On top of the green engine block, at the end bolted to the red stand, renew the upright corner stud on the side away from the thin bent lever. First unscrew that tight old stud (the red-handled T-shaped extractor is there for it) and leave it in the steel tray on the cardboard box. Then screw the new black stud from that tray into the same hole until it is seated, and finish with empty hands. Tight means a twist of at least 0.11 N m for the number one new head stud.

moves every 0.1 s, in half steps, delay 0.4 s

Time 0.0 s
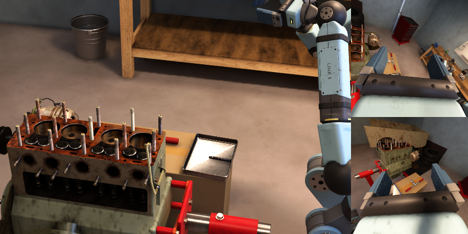C534 R560702744421507439440467573094e650780799 L562659621421507561556466576094e607734531

hold
R500502500 L500502500
R500508500e500508500 L500508500e500508500
R500516500e500516500 L500516500e500516500
R500522500e498524500 L500522500e498522500
R500530500e498530500 L500528500e498530500
R500536500e498538500 L500536500e498538500
R500542500e502542500 L500544500e502542500
R500550500e506544499 L500550500e507548497
R500550500e508546500 L500550500e507548497
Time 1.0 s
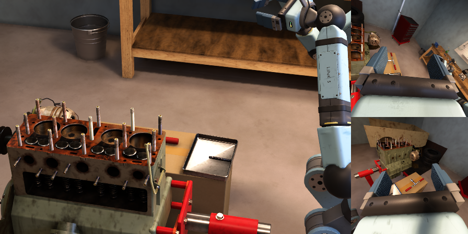C534 R560707744421507439440467573094e650785799 L562663621421507561556467576094e607739531

R500546500e504542499 L500546500e504544499
R500542500e500540500 L500542500e500540500
R500540500e498540500 L500540500e498540500
R500540500e498540500 L500540500e498540500
R500540500e500540500 L500540500e500540500
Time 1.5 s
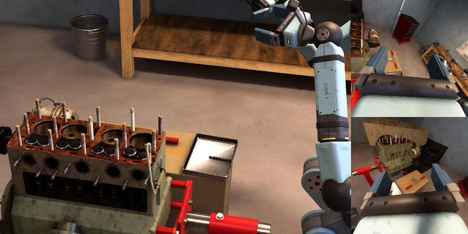C534 R560719744421507439441466573094e651797798 L562676621421507561556467576094e608752530

R500538500e498540500 L500540500e500540500
R500540500e500540500 L500540500e500542500
R500540500e500540500 L500540500e500540500
R500538500e498538502 L500538500e498538500
R500540500e500540500 L500542500e500540500
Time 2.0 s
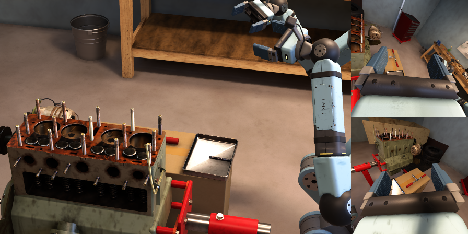C534 R560731744421507439440467573094e651809798 L562688621421507561556467576094e608763530

R500542500e500540500 L500542500e500540500
R500544500e502542500 L500542500e500542500
R500540500e500540500 L498540500e500540500
R500538500e498538500 L500538500e500538500
R500538500e498538500 L500538500e498538500
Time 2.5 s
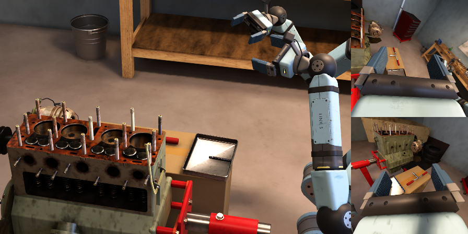C534 R560742744421507439440467573094e651820798 L562699621421507561556467576094e608775530

R500540500e500540500 L500540500e500540500
R500540500e500540500 L500540500e500540500
R500540500e500540500 L500540500e500540500
R500540500e500540500 L500542500e500542500
R500542500e500540500 L500542500e500542500
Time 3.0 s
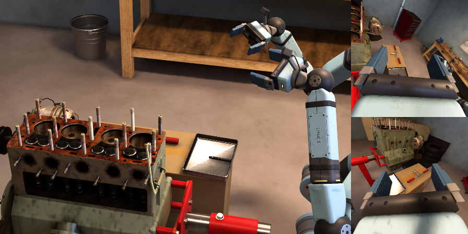C534 R560753744421507439440467573094e651831798 L562710621421507561556467576094e608786530

R500540500e500540500 L500540500e498540500
R500538500e498540500 L500538500e498538500
R500538500e498540500 L500538500e498538500
R500542500e500542500 L500542500e500542500
R500542500e500542500 L500542500e500542500
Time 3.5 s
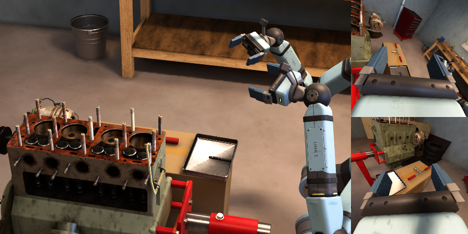C534 R560764744421507439440467573094e651842798 L562721621421507561556467576094e608797530

R500542500e500542500 L500542500e500542500
R500540500e498540500 L500540500e500540500
R500536500e496538501 L500536500e496538501
R500530500e489534502 L500530500e491532502
R500522500e494526501 L500522500e493524503
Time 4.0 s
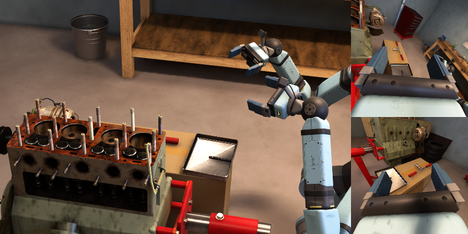C534 R560776744421507439440467573094e651854798 L562732621421507561556467576094e608808530

R500514500e498516500 L500514500e498514502
R500506500
hold
hold
hold
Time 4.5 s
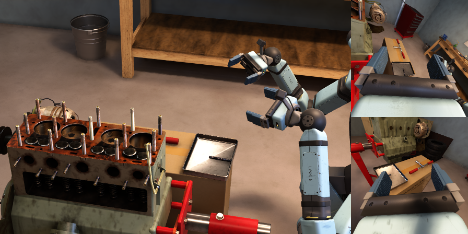C534 R560784744421507439440467573094e650862799 L562741621421507561556466576094e607816531

hold
L496498501502500500500
L487494501508498500500
L475488501515496499500e490504510
L465482501518496500500e490500508
L454478502525496499500e484504515
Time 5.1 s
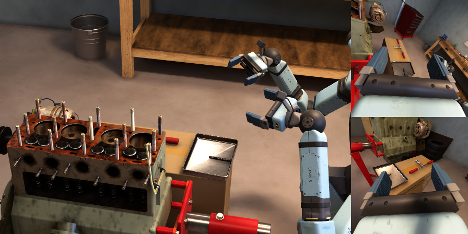C534 R560784744421507439440467573094e650862799 L562741621421507561556466576094e606816531

L446476503531494501500e481506520
L438472505534494501500e476506525
L430470509536494502500e468506534
L423472514540494503500e468506534
L420474519542496505500e467504538
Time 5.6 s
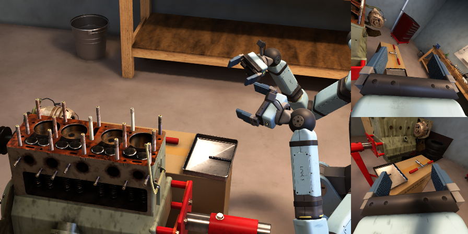C534 R560784744421507439441467573094e650862799 L551736621418495558552451570094e602817535

L418474529539500509500e462504545
L419478542539502510500e458500552
L421482554536506512500e457496556
L428486568532512513500e459496557
L434494586526516514500e458492562
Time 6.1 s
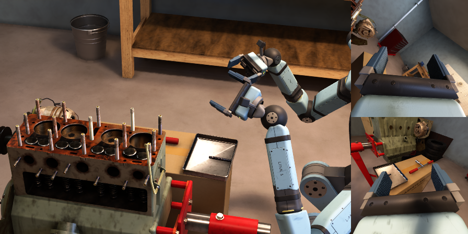C534 R560784744421507439441466573094e650862799 L530728626417472549553430549094e593818545

L442504606519520516500e457488566
L452514627511526517500e458484569
L464526646501532516500e460480569
L478538659491536514500e462474572
L488558669479540510500e464470572
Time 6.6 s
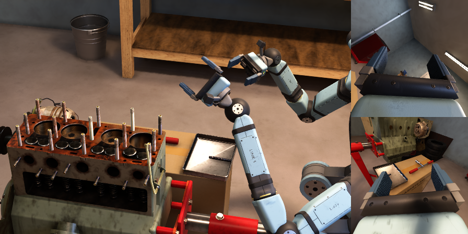C534 R560784744421507439441467573094e650862799 L510725647428449548566428522094e581816562

L502504502500502500500
R498502500
L496504507
R498502502
hold
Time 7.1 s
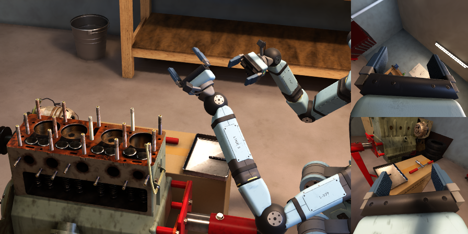C534 R560784745421507439441466573094e650862799 L505728667441444558574434511094e575813572

L497504503500500500500
Le499492494
hold
L498498498e501484488
Le499486494
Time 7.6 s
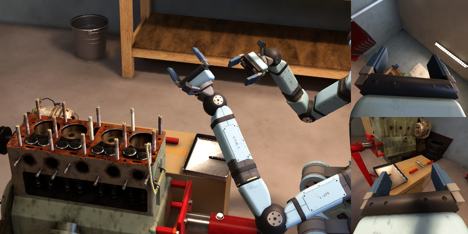C534 R560784744421507439441466573094e650862799 L505728666441443558574434511094e575813572

hold
hold
hold
hold
L500500500e500486490
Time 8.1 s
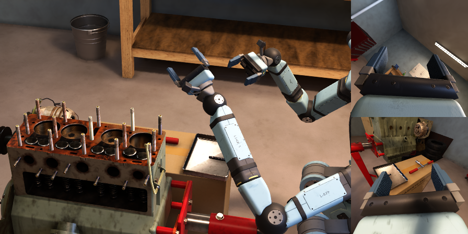C534 R560784744421507439440467573094e650862799 L505728667441443558574434511094e575810570

Le501470478
Le502462472
Le502456472
Le502452474
Le504448470
Le504442474
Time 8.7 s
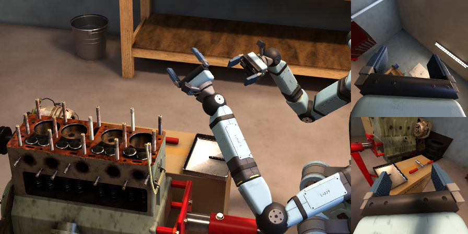C534 R560784744421507439440467573094e650862799 L505728667441443558574434511094e575805566

Le505454479
hold
hold
hold
L500502502
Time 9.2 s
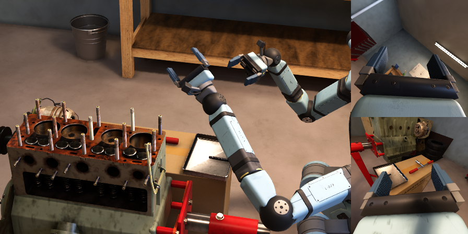C534 R560784745421507439441467573094e650862799 L505728667441443558574434511094e576792559

L497508516496504499500
L491520539490508500500e490494518
L484536566484514499500e482494535
L480554592474520496500e477496548
L477576614464522494500e472488563
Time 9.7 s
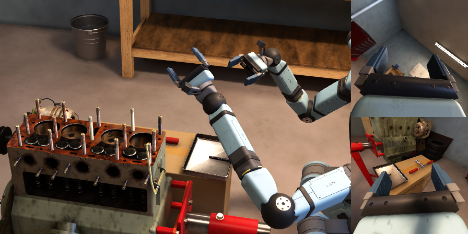C534 R560784744421507439441466573094e650862799 L504729668442444559574434511094e576792560

L476600630455524490500e469484577
L474626638446524486500e471482584
L471648635437518480500e473478594
L467660622427510478500e478472602
L464670599421500477500e480466608
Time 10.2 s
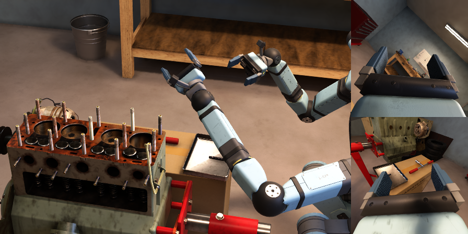C534 R560784744421507439441466573094e650862799 L499746695453467581574434516094e569790575

L460666569419490476500e489466608
L455646537420478481500e495468605
L455618509425468488500e501468600
L455590488432460493500e506472595
L457558474441458499500e510472586
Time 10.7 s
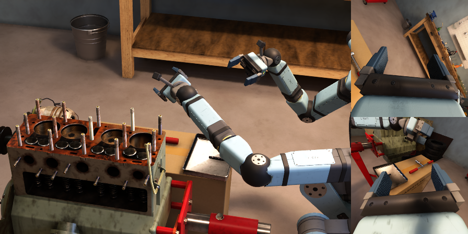C534 R560784745421507439441467573094e650862799 L489790725458535584562443554094e564784603

L464532468450460503500e513474572
L472508469461464508500e514480556
L481500475474472509500e509490541
L489496485485482505500
L495498493493492503500
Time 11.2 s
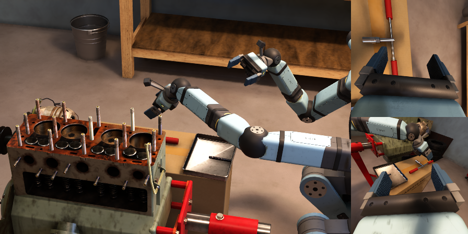C534 R560784745421507439441467573094e650862799 L478812722441574532533486593094e566777627

hold
hold
hold
hold
L500510502
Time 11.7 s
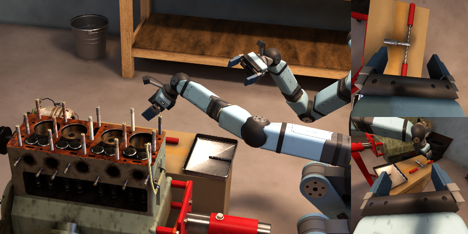C534 R560784745421507439440467573094e650862799 L475812718434574513519500598094e567775634

L501526506498500498500e503500515
L500544508e506492520
L497552505e506490522
L494554501e505492526
L490546498e507494522
L491532496500498502500e508492520
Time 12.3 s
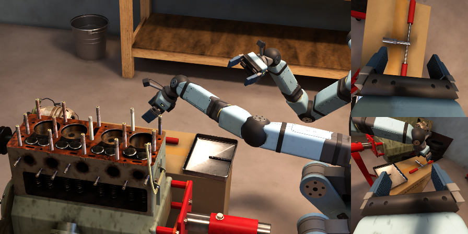C534 R560784745421507439441467573094e650862799 L475817719435575513519500598094e568775636

L491518494e506496511
L495506497e502498509
hold
hold
hold
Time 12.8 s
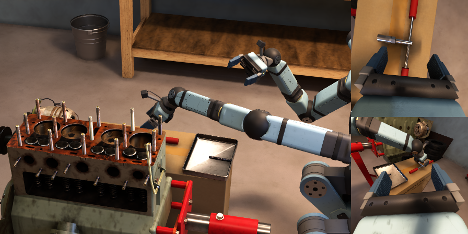C534 R560784745421507439441467573094e650862799 L472828719434574512518500598094e569773641

L496520501502500500460
L493540503502500500460
L491548502500500500460
L494544501500500500465
L498538502
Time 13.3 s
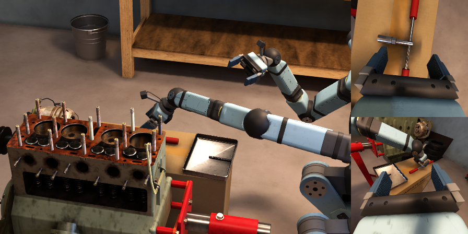C534 R560784744421507439441466573094e650862799 L472830719434574512518500598091e570774642

L498532500
L498524500
L500516500
L500510500
L500502500
